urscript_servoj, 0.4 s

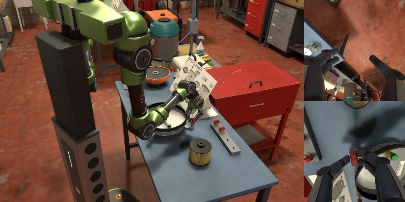R joints -3 -1 110 -17 -77 -151, 494 -224 125, -8 4 -100, -89 44 8, 13, tips 0 -17 145, 12 13 146, -12 14 146. L joints 54 9 123 -32 -100 -131, 300 609 270, 13 8 -99, -42 91 2, 74, tips 0 46 146, 12 -45 147, -12 -45 146. Torso joints 776. Base. Camera -536 -1009 1099, 56 62 -55, 73 -68 -2
servoj([-0.0506, -0.0233, 1.9129, -0.2917, -1.3465, -2.6435]) # right
rq_move(229) # right
set_thumb([0.000, -0.017, 0.145]) # right
set_index([0.012, 0.013, 0.146]) # right
set_middle([-0.012, 0.014, 0.146]) # right
servoj([0.9478, 0.1500, 2.1415, -0.5513, -1.7429, -2.2841]) # left
rq_move(105) # left
set_thumb([0.000, 0.046, 0.146]) # left
set_index([0.012, -0.045, 0.147]) # left
set_middle([-0.012, -0.045, 0.146]) # left
set_torso([0.776])
set_base([0.000, 0.000, 0.0000])

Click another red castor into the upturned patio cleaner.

servoj([-0.0438, -0.0248, 1.8930, -0.2768, -1.3282, -2.6407]) # right
rq_move(255) # right
set_thumb([0.000, -0.002, 0.140]) # right
set_index([0.012, 0.001, 0.141]) # right
set_middle([-0.012, -0.001, 0.141]) # right
rq_move(104) # left
set_thumb([0.000, 0.046, 0.145]) # left
set_index([0.012, -0.046, 0.147]) # left
set_base([0.000, 0.000, -0.0001])
